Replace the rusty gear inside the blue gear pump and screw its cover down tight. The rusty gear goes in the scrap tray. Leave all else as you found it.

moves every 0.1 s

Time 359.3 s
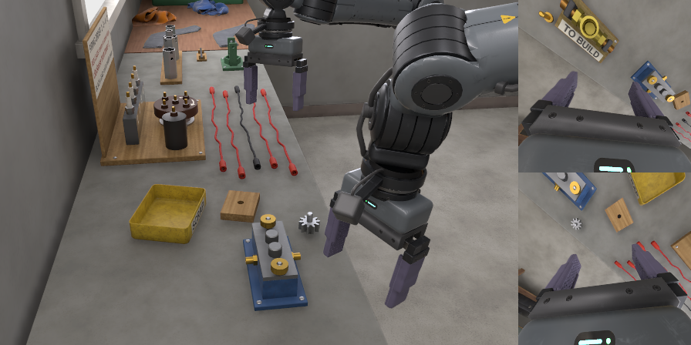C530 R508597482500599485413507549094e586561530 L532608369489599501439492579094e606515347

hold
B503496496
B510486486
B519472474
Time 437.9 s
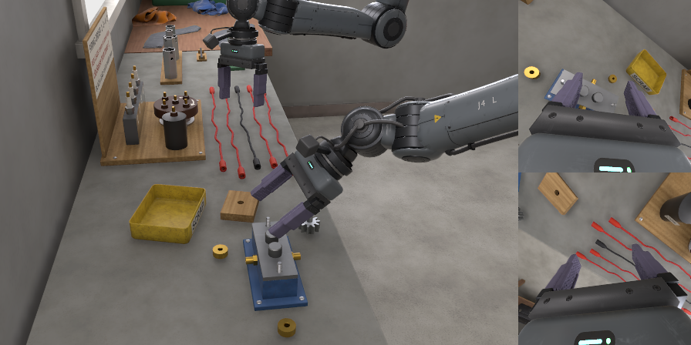C530 R490612524497599485422507563094e575576558 L503623424424565490470479593077e598542377

L506511496474520506500
L504522498483513503500
L502528499491506501500
L500525500496502501500
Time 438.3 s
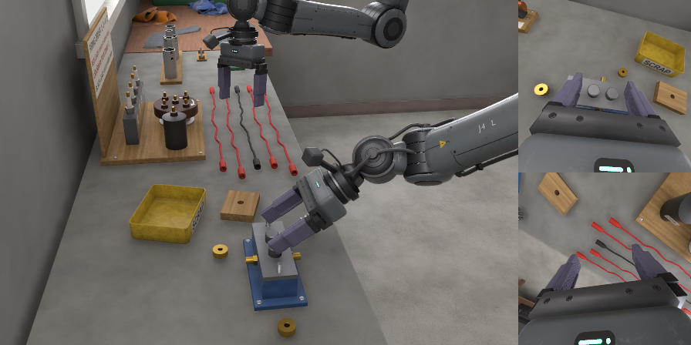C530 R490612524497599485422507563094e575576558 L504633423420559489487500599077e599547381

L500518501499501501476
L500509500
hold
hold
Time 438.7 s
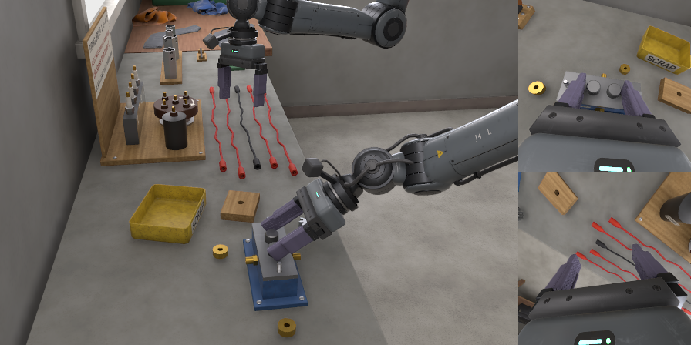C530 R490612524497599485422507563094e575576558 L504636423420558490487500599061e599550383

hold
hold
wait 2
L500493500500500500490
L500486500
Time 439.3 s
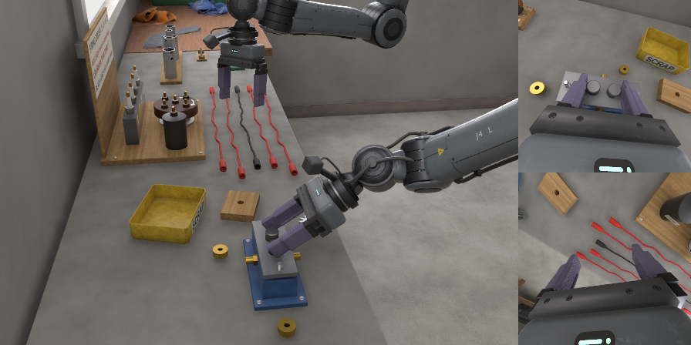C530 R490612524497599485422507563094e575576558 L504634423420559490487500599060e599550383

L500482499
L500481500
L496483499
L491487497
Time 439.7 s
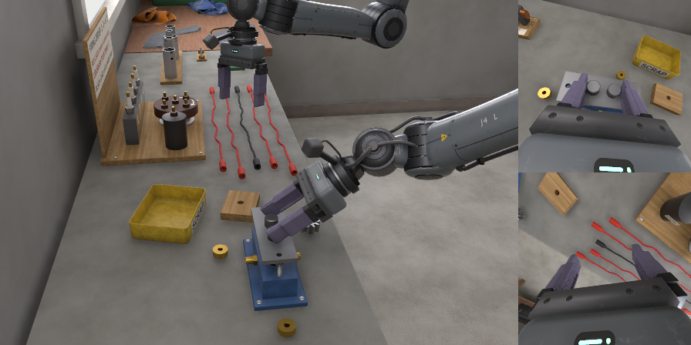C530 R490612524497599485422507563094e575576558 L503627423420559490487500599060e598545379

L482495493
L473502490
L465506487
L460507485
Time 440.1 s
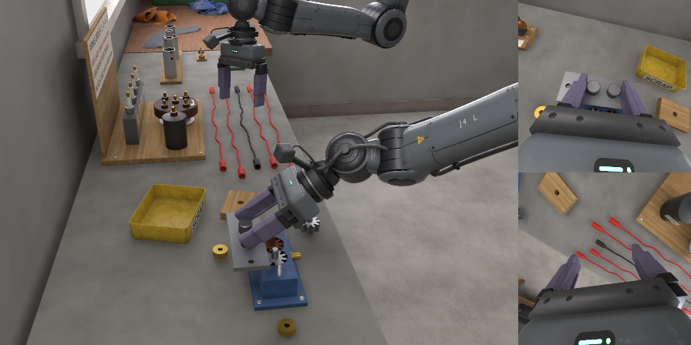C530 R490612524497599485422507563094e575576558 L490628418419558489487500599060e594546379

L458508484
L458508485
L459509485
L460512485
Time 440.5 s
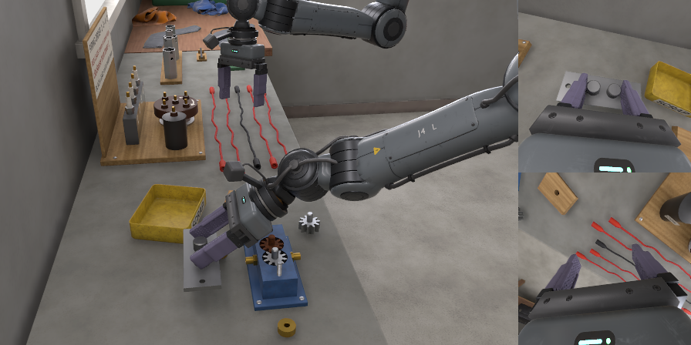C530 R490612524497599485422507563094e575576558 L472633411420558490487500599060e585550383

L466521487
L473528490
L484529495
L492525498
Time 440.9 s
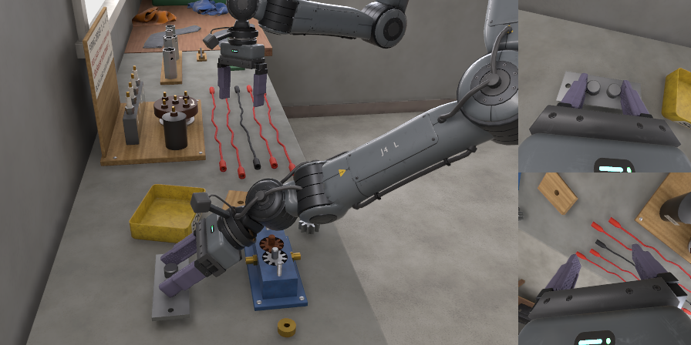C530 R490612524497599485422507563094e575576558 L461643407419558490488500599060e576558392

L498520499
L500513499500499500514
L501506500
L501502500
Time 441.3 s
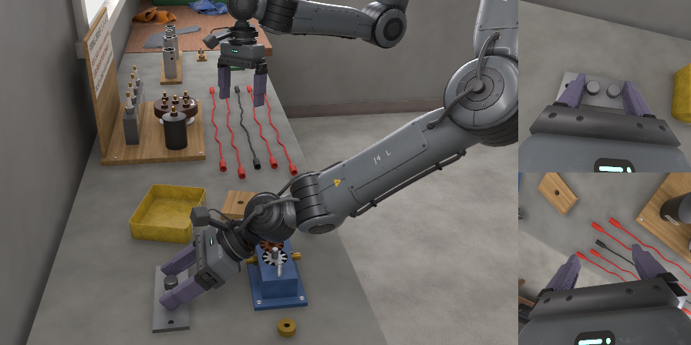C530 R490612524497599485422507563094e575576558 L461649407420558489487500599067e574561397

hold
hold
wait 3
L500500499
hold
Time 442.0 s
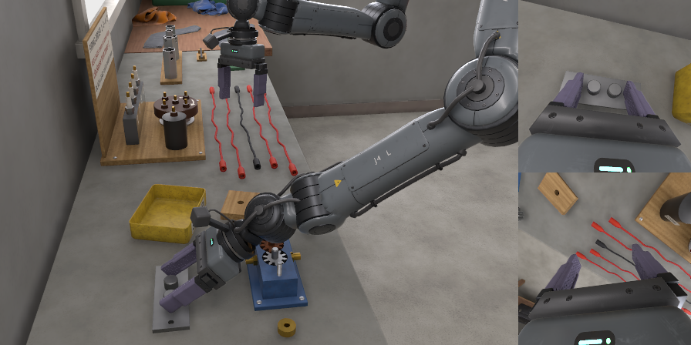C530 R490612524497599485422507563094e575576558 L461649407420559489487500599074e574561397

hold
hold
L500490500
L501479500500500500460
L504468500500501500460
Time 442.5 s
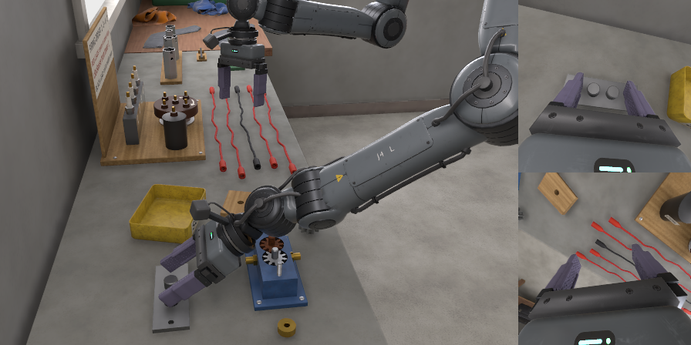C530 R490612524497599485422507563094e575576558 L461644407420559489487500599074e575558394

L508463502500501500460
L518471505500501500500
L529484509500502500463
L539492511500502500500
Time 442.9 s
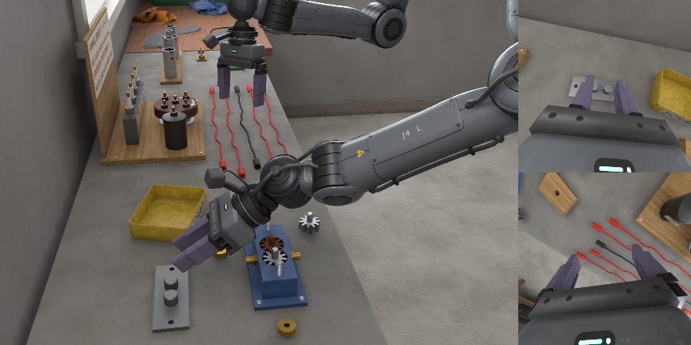C530 R490612524497599485422507563094e575576558 L469632409420559491489500599034e582550384

L544495512500502500500
L546497513500502500500
L546498513500503500500
L546497513
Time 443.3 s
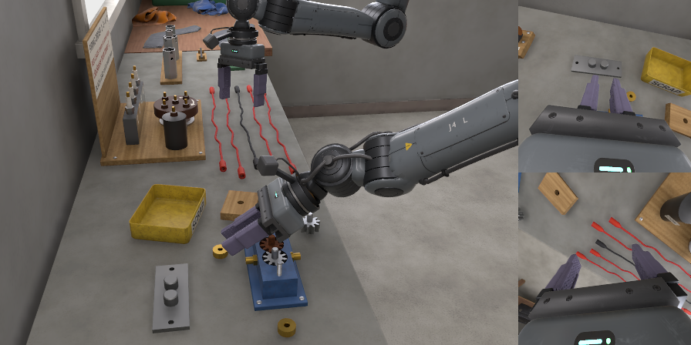C530 R490612524497599485422507563094e575576558 L489630415420559493492500600024e591544378

L546497513500502500500
L546497513500503500500
L545497512500503500500
L540497511
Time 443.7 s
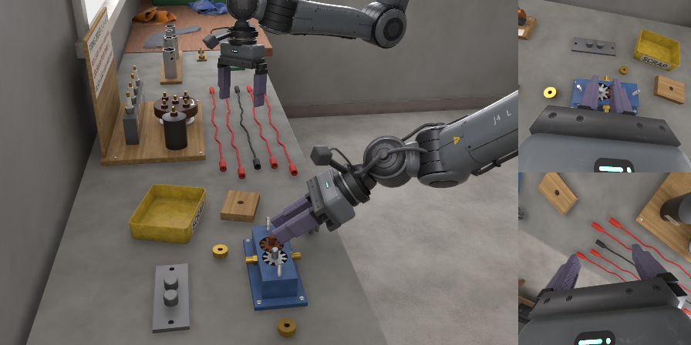C530 R490612524497599485422507563094e575576558 L510629420420559497496500600024e599539375

L533498510500501501500
L521499506500501501500
L512500503500501500500
L504499501
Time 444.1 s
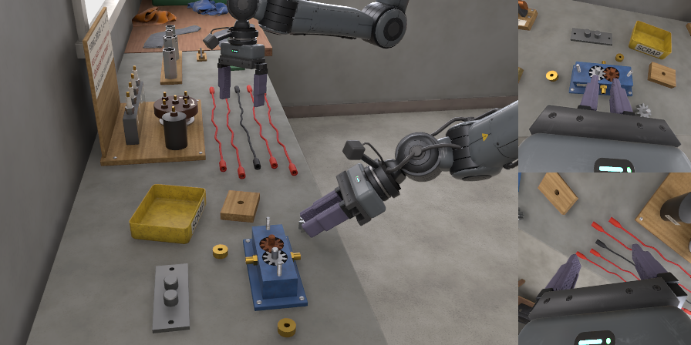C530 R490612524497599485422507563094e575576558 L520628423419559498497500600024e603538375

L501500501
hold
hold
hold
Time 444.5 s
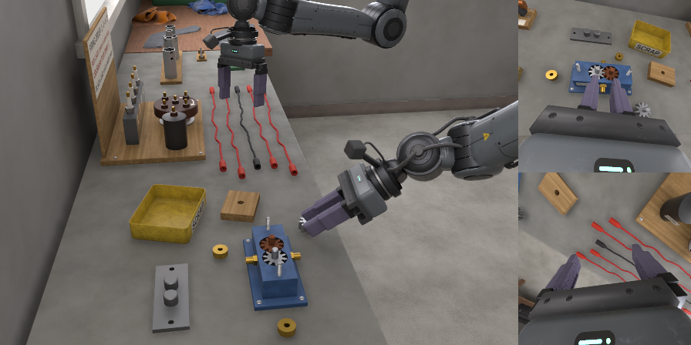C530 R490612524497599485422507563094e575576558 L521628424419559498498500600024e603538375

L495502501
L489504503
L481507507
L476509509
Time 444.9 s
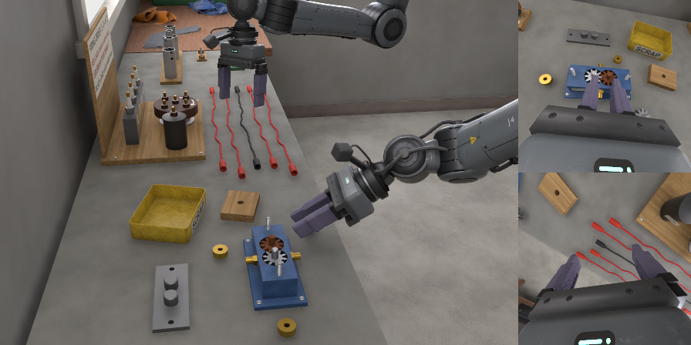C530 R490612524497599485422507563094e575576558 L514630426419559498498500600024e602541376

L476511508
L480511506
L485511504
L489511502
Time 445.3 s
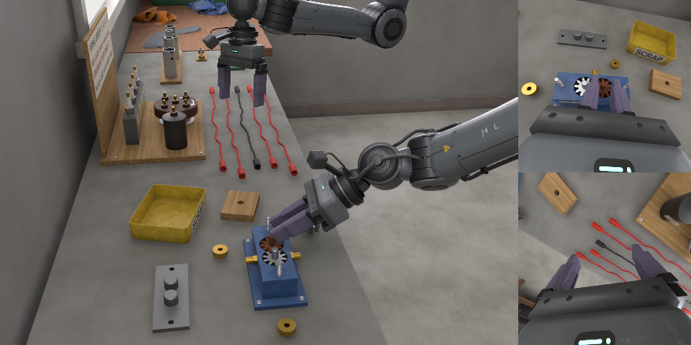C530 R490612524497599485422507563094e575576558 L506635428419559498497500600024e599548381

L491510500
L494509500
L497505500
L499502500
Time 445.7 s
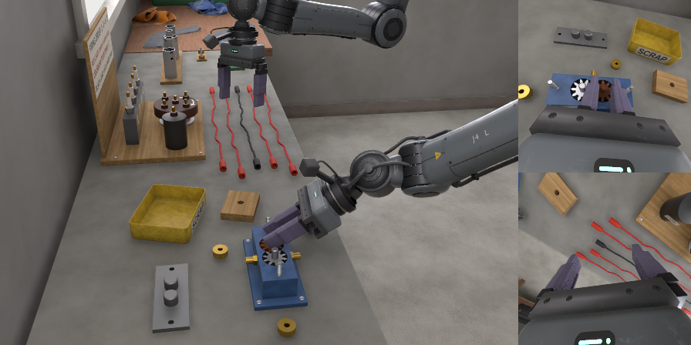C530 R490612524497599485422507563094e575576558 L504638428419559498497500600024e598550383

hold
L500500500500500500483
hold
hold
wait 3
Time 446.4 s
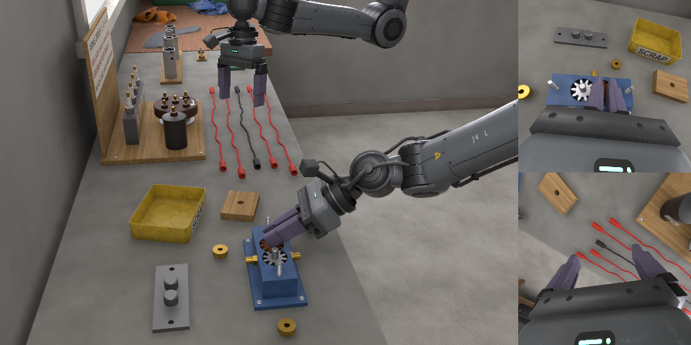C530 R490612524497599485422507563094e575576558 L504638428419559498497500600012e598550383

hold
hold
L500493500
L500486500
L500480500
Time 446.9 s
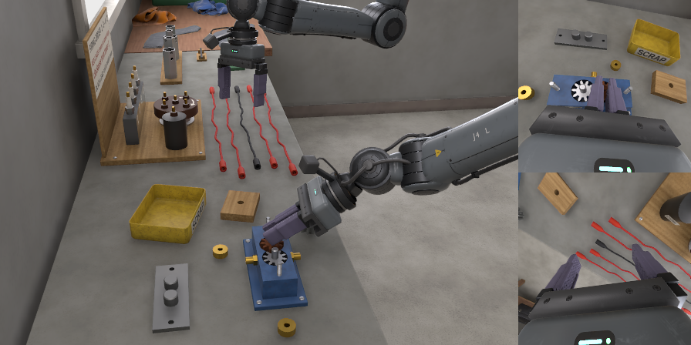C530 R490612524497599485422507563094e575576558 L504636428420559498497501600011e598549382

L500475501
L498472502
L494474503500501500500
L485485509500502500500
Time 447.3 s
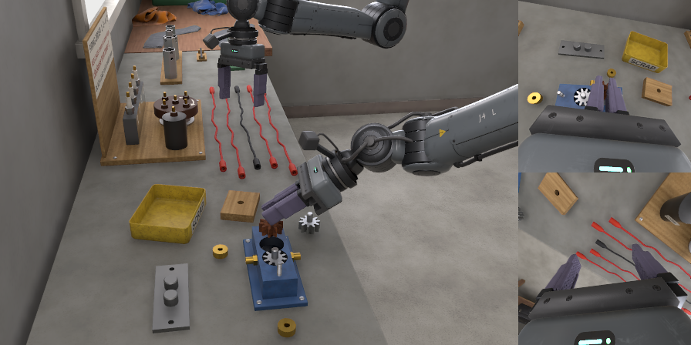C530 R490612524497599485422507563094e575576558 L503625429420559498498500600011e597543378

L476495516500503500500
L469501523500504500500
L464503525500505500500
L462503526500506500500
